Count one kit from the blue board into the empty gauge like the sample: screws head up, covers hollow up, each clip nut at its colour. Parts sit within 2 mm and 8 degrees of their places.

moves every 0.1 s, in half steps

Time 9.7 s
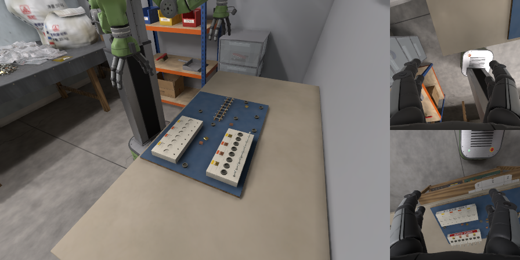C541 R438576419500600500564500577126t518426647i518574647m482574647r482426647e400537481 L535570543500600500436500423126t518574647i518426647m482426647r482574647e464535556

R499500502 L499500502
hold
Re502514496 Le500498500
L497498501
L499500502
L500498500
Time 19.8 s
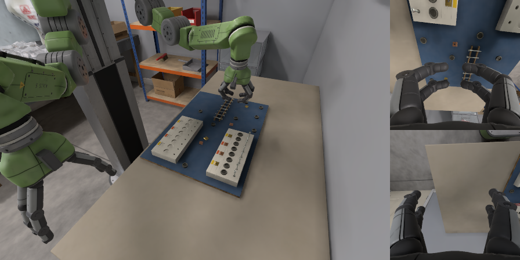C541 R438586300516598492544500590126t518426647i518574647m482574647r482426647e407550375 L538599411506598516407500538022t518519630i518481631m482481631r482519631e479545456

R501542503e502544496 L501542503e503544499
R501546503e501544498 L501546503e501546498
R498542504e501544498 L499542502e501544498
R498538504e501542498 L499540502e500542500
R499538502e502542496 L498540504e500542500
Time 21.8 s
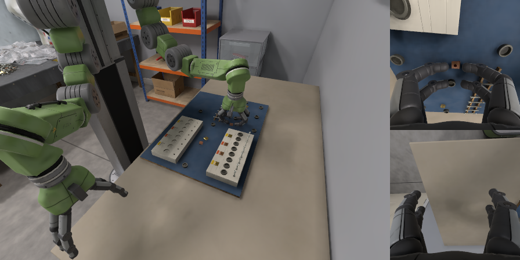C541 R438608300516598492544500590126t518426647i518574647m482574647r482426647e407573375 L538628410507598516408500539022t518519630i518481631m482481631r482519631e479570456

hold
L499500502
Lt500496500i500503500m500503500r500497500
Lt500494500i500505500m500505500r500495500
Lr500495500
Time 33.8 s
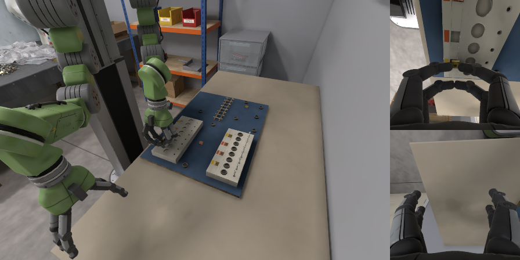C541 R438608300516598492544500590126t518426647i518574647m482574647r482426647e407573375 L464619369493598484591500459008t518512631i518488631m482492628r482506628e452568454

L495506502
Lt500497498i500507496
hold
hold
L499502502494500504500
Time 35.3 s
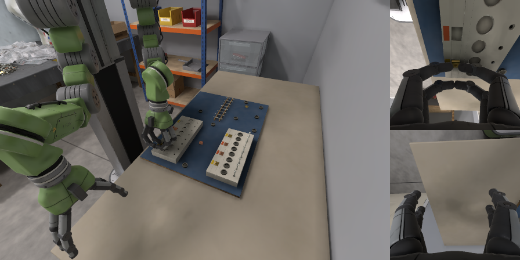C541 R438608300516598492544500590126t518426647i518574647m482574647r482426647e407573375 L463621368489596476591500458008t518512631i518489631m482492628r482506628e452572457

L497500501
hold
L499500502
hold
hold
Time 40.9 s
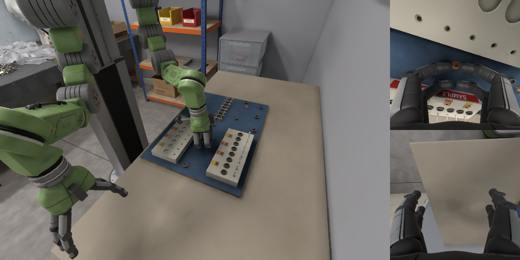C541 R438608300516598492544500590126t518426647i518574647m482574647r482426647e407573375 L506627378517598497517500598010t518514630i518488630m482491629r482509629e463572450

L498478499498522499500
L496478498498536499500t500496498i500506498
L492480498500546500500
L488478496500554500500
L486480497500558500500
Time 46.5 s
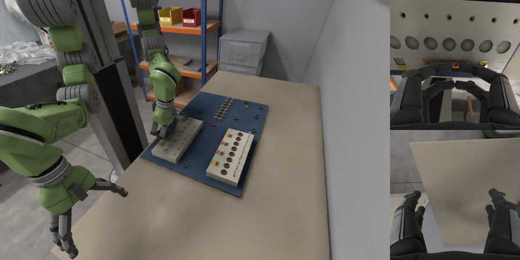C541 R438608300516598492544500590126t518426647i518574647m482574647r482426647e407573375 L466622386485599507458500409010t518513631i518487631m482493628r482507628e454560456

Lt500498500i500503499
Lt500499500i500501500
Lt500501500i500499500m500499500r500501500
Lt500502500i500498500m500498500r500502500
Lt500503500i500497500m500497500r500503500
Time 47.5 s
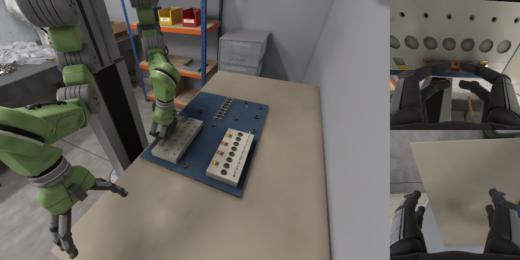C541 R438608300516598492544500590126t518426647i518574647m482574647r482426647e407573375 L466622386484598508458500409018t518517631i518483631m482484630r482516630e454560456

L506492505498498499500
L514480512498494499500r500501500
L534478522500486500500
L558486536502476501500
L578494549500468500500
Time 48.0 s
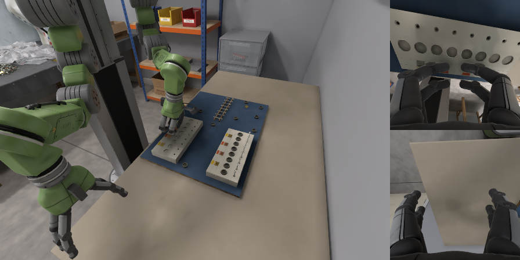C541 R438608300516598492544500590126t518426647i518574647m482574647r482426647e407573375 L475618391483599505471500404018t518517631i518483631m482483630r482517630e456560459

L594500557500462500500
L601502561500460500500
Re501502498 L603500562500458500500e530496524
L605500563501458498500
R499498502 L605502563501458498500
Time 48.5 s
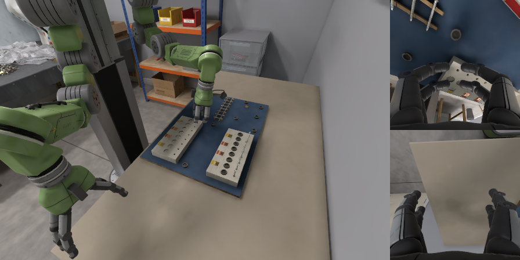C541 R438608300516598492544500590126t518426647i518574647m482574647r482426647e408574374 L503619407482598498509499400018t518517631i518483631m482483630r482517630e463560467

L606502561501458498500
L606500561501460498500
L605502563500460500500
L606502561500458500500
L604502560501460498500
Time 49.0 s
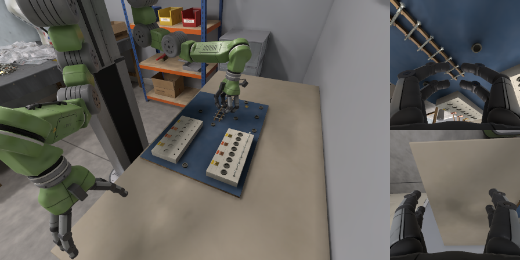C541 R438608300516598492544500590126t518426647i518574647m482574647r482426647e408574374 L529619422483598492543500410018t518517631i518483631m482483630r482517630e476560470

L604502560501460498500
L597502556501462498500
L586504551501466498500
L567512541501474498500
L546518528501482498500
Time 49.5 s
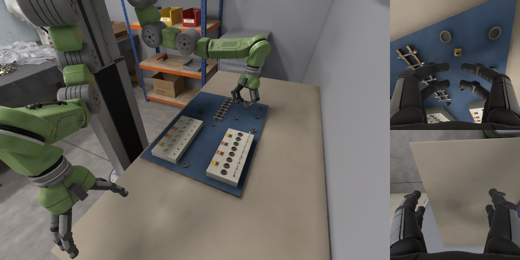C541 R438608300516598492544500590126t518426647i518574647m482574647r482426647e407574374 L554621435486598488570501428018t518517631i518483631m482483630r482517630e491559473

L526518515501490498500
hold
L499502502499498497500
hold
hold
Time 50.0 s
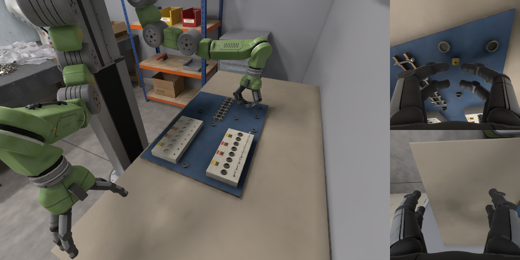C541 R438608300516598492544500590126t518426647i518574647m482574647r482426647e407574374 L557624437488598487573500432018t518517631i518483631m482483630r482517630e493559473

L498508499
L499516497500498500500
L498516499
L499514502
hold
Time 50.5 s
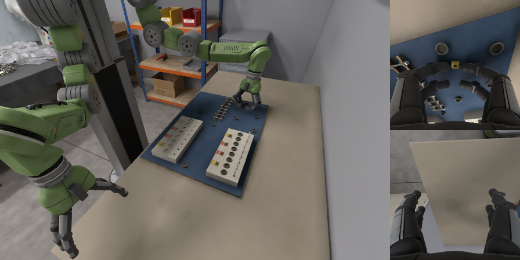C541 R438608300516598492544500590126t518426647i518574647m482574647r482426647e407574374 L557627437488598487574500433018t518517631i518483631m482483630r482517630e493561473

hold
hold
Lt500495500i500505500m500505500r500495500
hold
Lt500495500i500505500
Lt500496500i500505500m500504500r500496500
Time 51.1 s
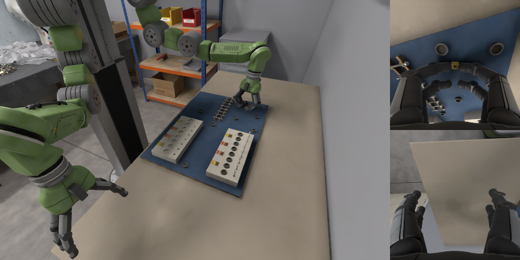C541 R438608300516598492544500590126t518426647i518574647m482574647r482426647e407574374 L557628437488598487574500433010t518513631i518487631m482487630r482513630e493561473

Lt500500499i500502499m500501499r500498499
Lt500499498i500505497m500504498r500496498
L494490499i500505496
L487472495500498500500t500497498i500506497m500504498r500496498
L466460487500496500500i500505498
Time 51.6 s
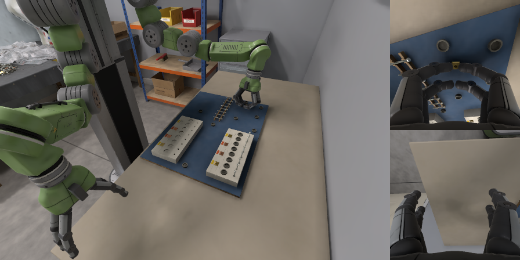C541 R438608300516598492544500590126t518426647i518574647m482574647r482426647e407574374 L556625436488598487574500433008t518513630i518489630m482492629r482508629e491560473

L436464476500492500500t500496498
L408474464500490500500
L389484454500488500500m500501500
L380492450499488502500
L378496449501488503500
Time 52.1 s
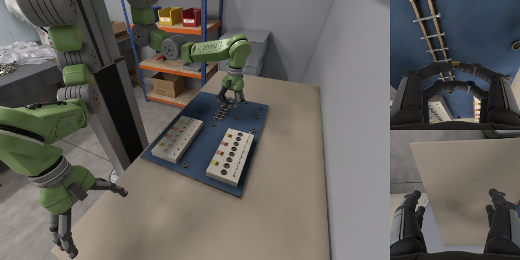C541 R438608300516598492544500590126t518426647i518574647m482574647r482426647e407574374 L532619426491599486580499440008t518512630i518488630m482493628r482507628e472566475

L380498450501488503500
L380498450499488502500
L378496449499488502500
L377496451498488504500
L382498453498488504500
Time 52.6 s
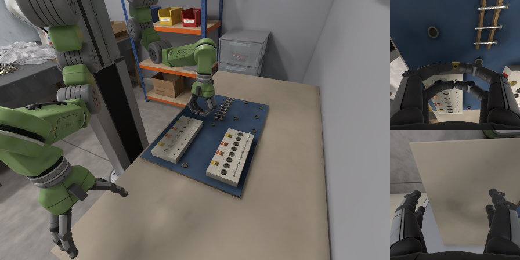C541 R438608300516598492544500590126t518426647i518574647m482574647r482426647e408574374 L503618413493599485586499449008t518512630i518488630m482493628r482507628e455571478

L394500457499488502500
L414504465499492502500
L437512474499494502500
L461514484
L482506495
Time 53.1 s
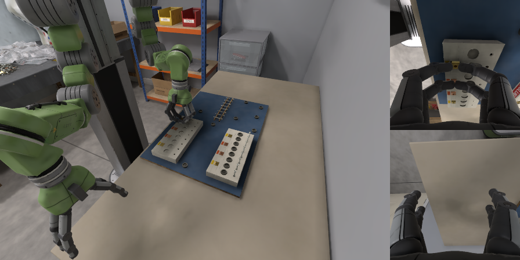C541 R438608300516598492544500590126t518426647i518574647m482574647r482426647e408574374 L480620403493599485590499456008t518512630i518488630m482493628r482507628e449574480

L496500503499500502500
hold
hold
L498506499
L498512499
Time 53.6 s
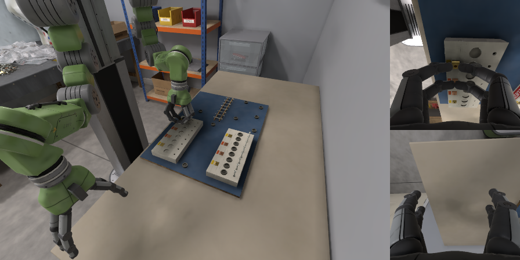C541 R438608300516598492544500590126t518426647i518574647m482574647r482426647e408574374 L479620403493598484590500456008t518512630i518488630m482493628r482507628e449575480

L500508500
L500502500
L498500499
L496500498
hold
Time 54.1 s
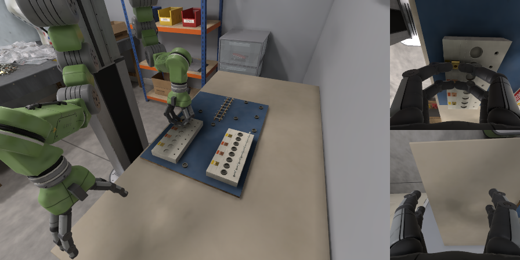C541 R438608300516598492544500590126t518426647i518574647m482574647r482426647e408574374 L479622402493598484590500456008t518512630i518488631m482493628r482507628e450575479

L497502501
hold
L499502502
hold
Lt500497499
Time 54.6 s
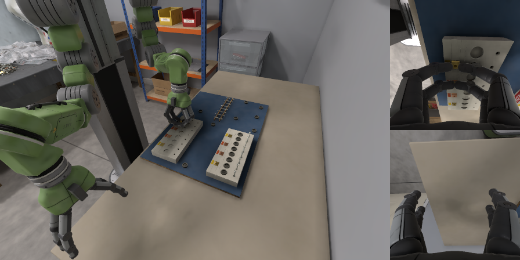C541 R438608300516598492544500590126t518426647i518574647m482574647r482426647e408574374 L479622402492598484590500456008t518512630i518488631m482493628r482507628e450575479

Lt500498500i500504498m500499501r500501501
hold
Li500503499
Lt500499500i500501500m500500499r500500499
Lt500501499i500499500m500500499r500500499
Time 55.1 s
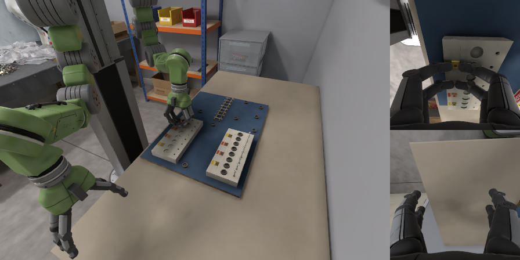C541 R438608300516598492544500590126t518426647i518574647m482574647r482426647e408574374 L479622402493598484590500456008t518512631i518488631m482492629r482508629e450575479

L498500504t500502499m500499499r500501499
Lt500503500i500497500m500498500r500502500
Lt500503500i500497500m500494501r500506501
Li500497500
hold
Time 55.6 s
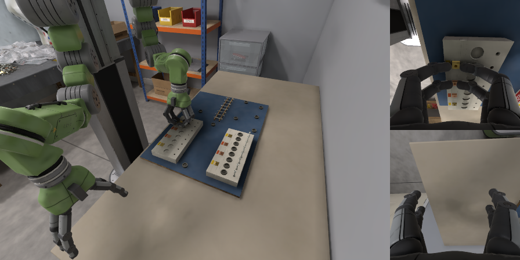C541 R438608300516598492544500590126t518426647i518574647m482574647r482426647e408574374 L479622402493598484590500456014t518515631i518486631m482488629r482512629e450575479

L501498503
L510486507
L524476515m500499501r500501501
L546480528
L569490540m500499501r500501501
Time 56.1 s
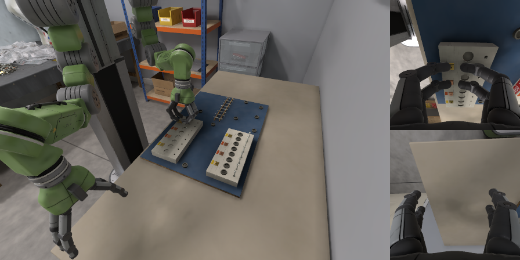C541 R438608300516598492544500590126t518426647i518574647m482574647r482426647e408574374 L483619404493598484590500456015t518516630i518485631m482486630r482514629e451574480

L589498550m500499501r500501501
L600498555
L604500560
L607502559
L607502559
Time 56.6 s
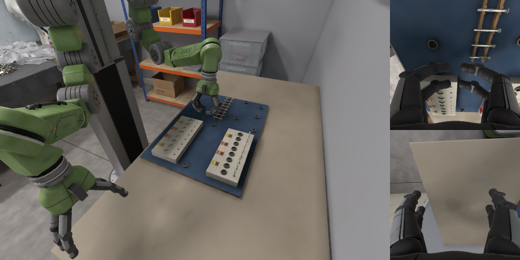C541 R438608300516598492544500590126t518426647i518574647m482574647r482426647e408574374 L508619418492598484590500456015t518516630i518485631m482485631r482515631e459571479

L607500559
L607500559
L606500561
L604502560
L603502557
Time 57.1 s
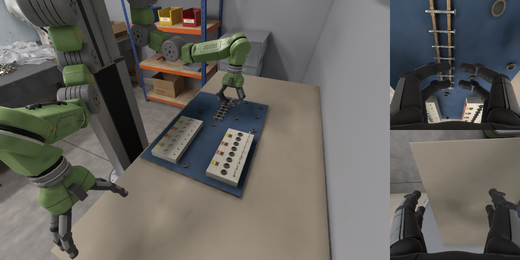C541 R438608300516598492544500590126t518426647i518574647m482574647r482426647e408574374 L537619433492598484590501456015t518516630i518485631m482485631r482515631e475567477

L594502553
L581506544
L558514532
L536520521
L517514511
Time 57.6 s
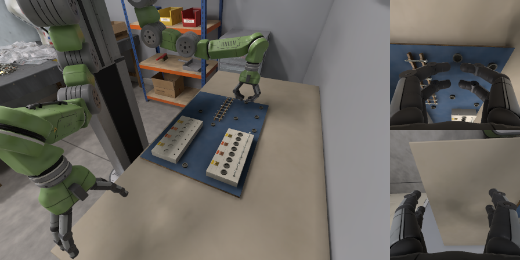C541 R438608300516598492544500590126t518426647i518574647m482574647r482426647e407574374 L558622445492598484590501456015t518516630i518485631m482485631r482515631e490563478

hold
hold
hold
hold
L499500502
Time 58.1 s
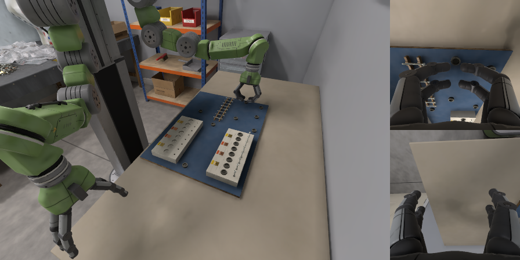C541 R438608300516598492544500590126t518426647i518574647m482574647r482426647e407574374 L560623446492598484590500456015t518516630i518485631m482485631r482515631e490563478

L500506500t500504500i500495500m500495500r500505500
L501514498
L498516499i500496500
L497516501
L497512501
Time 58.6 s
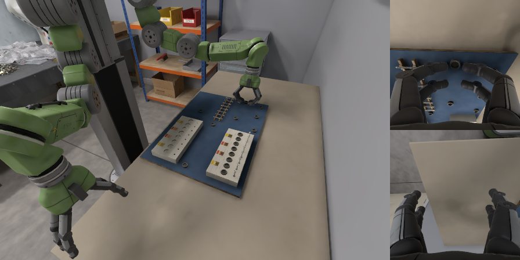C541 R438608300516598492544500590126t518426647i518574647m482574647r482426647e408574374 L560627445492598484590500456024t518520630i518480631m482480631r482520631e491564478

hold
L499500502
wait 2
Lt500494500i500505500m500505500r500495500
hold
Li500505500m500505500r500495500
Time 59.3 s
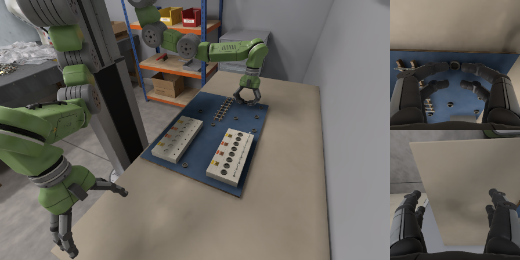C541 R438608300516598492544500590126t518426647i518574647m482574647r482426647e407574374 L560627445492598484590500456020t518517630i518482631m482482631r482518631e491565478

Lt500497500i500505500m500505500r500495500
Lt500501500i500502499m500502499r500498499
Lt500499498i500505496m500504497r500496497
L496490500
L488472496t500496498i500506498m500504498r500496498
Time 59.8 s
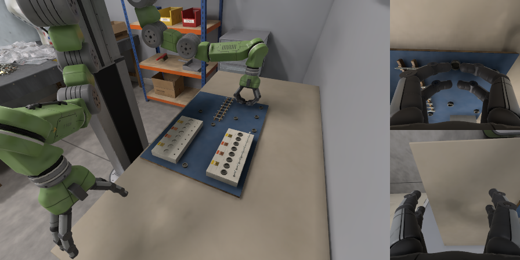C541 R438608300516598492544500590126t518426647i518574647m482574647r482426647e407574374 L560627445492598484590500456014t518516630i518486629m482488628r482512628e490565478

L472462485
L444462469i500504499m500502500r500498500
L419474456i500505498
L402484446
L393490441
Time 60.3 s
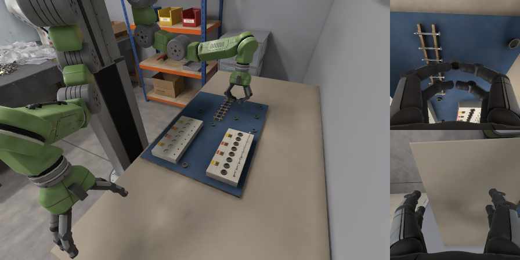C541 R438608300516598492544500590126t518426647i518574647m482574647r482426647e407574374 L543619435493599484590499456013t518515630i518486631m482491628r482509628e478567477

L390494439
L390496439
L390498439
L390498439
L390496439
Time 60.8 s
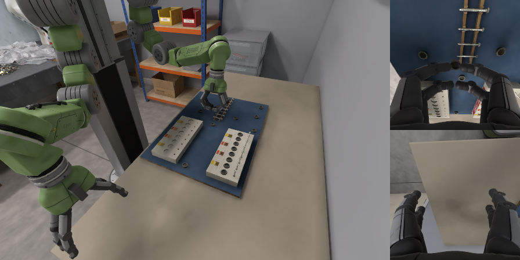C541 R438608300516598492544500590126t518426647i518574647m482574647r482426647e408574374 L514618419493599485590499456013t518515630i518486631m482491628r482509628e460572477

L397496443
L407498448
L424504459
L445512472
L466514483
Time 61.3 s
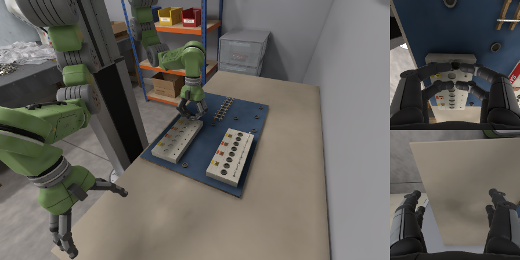C541 R438608300516598492544500590126t518426647i518574647m482574647r482426647e408574374 L493618406493599485590499456013t518515630i518486631m482491628r482509628e453574477

hold
L497500501
hold
hold
L496506498
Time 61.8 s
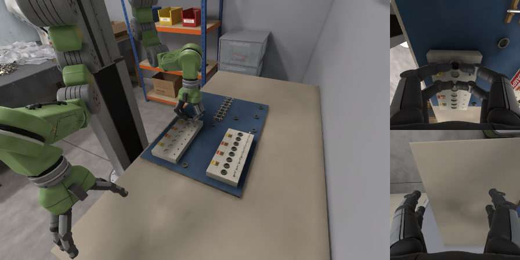C541 R438608300516598492544500590126t518426647i518574647m482574647r482426647e408574374 L490619405493598484590500456013t518515630i518486631m482491628r482509628e453575477

L494512495
L496510495
L501504498
L500502500
L497502501
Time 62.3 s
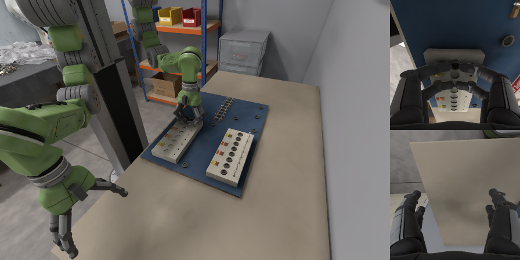C541 R438608300516598492544500590126t518426647i518574647m482574647r482426647e408574374 L489622403493598484590500456013t518515630i518486631m482491628r482509628e453576477

hold
hold
L499500502
hold
hold
Lt500497498i500504498
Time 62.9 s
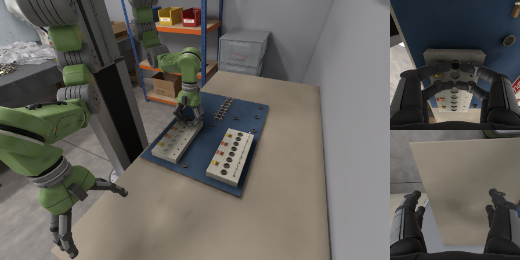C541 R438608300516598492544500590126t518426647i518574647m482574647r482426647e408574374 L489622403493598484590500456013t518515630i518486631m482491628r482509628e453576477

Lt500499499i500501499
Lt500501500i500499500m500499500r500501500
Lt500502500m500498500r500502500
Lt500503500i500497500m500497500r500503500
Lt500506500i500494500m500492501r500508501
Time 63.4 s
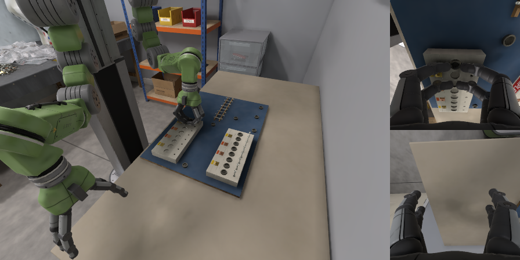C541 R438608300516598492544500590126t518426647i518574647m482574647r482426647e408574374 L489622403493598484590500456016t518516630i518485631m482490628r482510628e453576477

Lt500504500i500495500m500492502r500509502
Li500497500m500493502
Lm500496502
Lm500497501r500502501
L501498503
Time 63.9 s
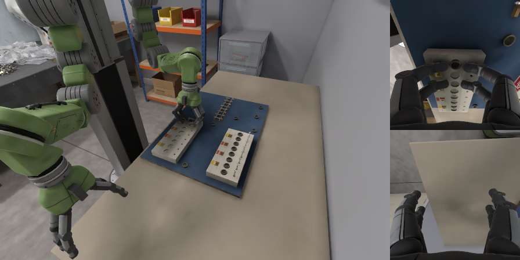C541 R438608300516598492544500590126t518426647i518574647m482574647r482426647e408574374 L489622403493598484590500456024t518521630i518480631m482481630r482519630e453576477

L511486505
L524476510
L548480520
L573490528
L595496533
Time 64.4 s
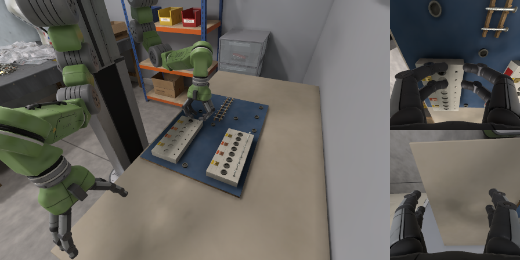C541 R438608300516598492544500590126t518426647i518574647m482574647r482426647e408574374 L502618408492598484590500456024t518520630i518480631m482480631r482519630e457574475

L607500537
L612502539
L613500542
L613500542
L612500539
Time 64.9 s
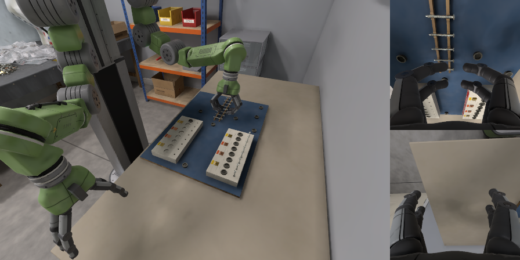C541 R438608300516598492544500590126t518426647i518574647m482574647r482426647e408574374 L533619418492598484590501456024t518520630i518480631m482480631r482519630e473569471

L612500539
L614500540
L612500539
L611500539
L599504535
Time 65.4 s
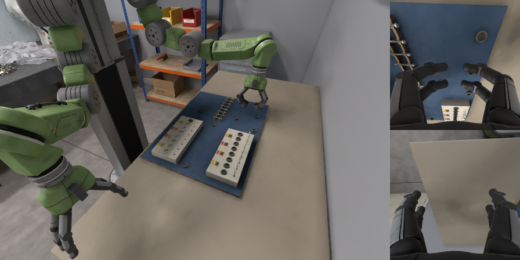C541 R438608300516598492544500590126t518426647i518574647m482574647r482426647e407574374 L560619427491598484590501456024t518520630i518480631m482480631r482519630e495560469

L584506529
L561514522
L539520516
L517516506
hold
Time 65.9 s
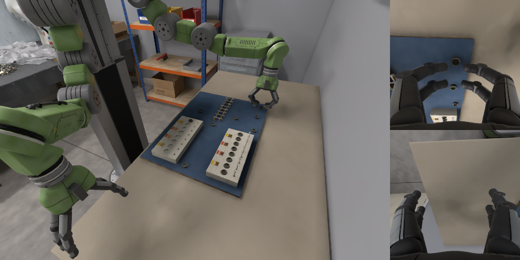C541 R438608300516598492544500590126t518426647i518574647m482574647r482426647e407574374 L575623433492598484590500456024t518520630i518480631m482480631r482519630e508553469

hold
hold
L499498502
hold
L499504502
L498512499
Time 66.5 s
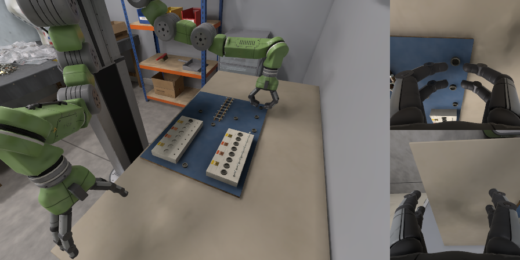C541 R438608300516598492544500590126t518426647i518574647m482574647r482426647e407574374 L575624432492598484590500456024t518520630i518480631m482480631r482519630e508553469

L498516499
L498516499
L497512501
hold
hold
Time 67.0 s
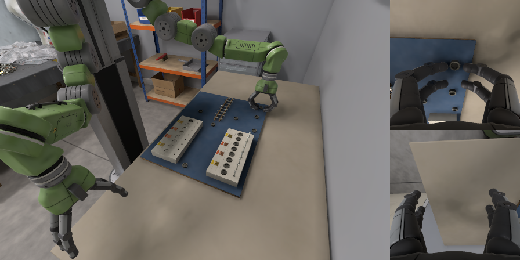C541 R438608300516598492544500590126t518426647i518574647m482574647r482426647e407574374 L575627432492598484590500456024t518520630i518480631m482480631r482519630e508554468

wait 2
Lt500496500i500503500m500503500r500498500
Lt500494500i500505500m500505500r500495500
Li500505500
Lt500496500i500505500m500505500r500495500
Li500504500m500504500r500496500
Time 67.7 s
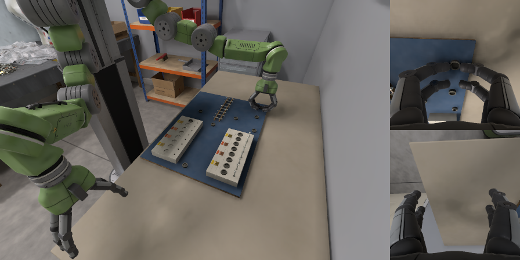C541 R438608300516598492544500590126t518426647i518574647m482574647r482426647e407574374 L575627432492598484590500456015t518515630i518484631m482484631r482515630e508554468

Lt500501500i500503499m500502499r500498499
Lt500499499i500505497m500504498r500497498
Lt500499498
L497496501t500496498i500506497m500504498r500496498
L491482500i500505498r500497499
